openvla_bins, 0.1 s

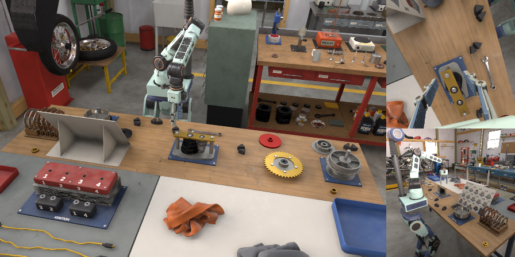R -88 -54 1630, -2 82 58, 31 -54 78, 76. Base. Camera 1111, 3 -82 -58

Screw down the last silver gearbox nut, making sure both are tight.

125 113 135 128 128 128 150 128 128 128
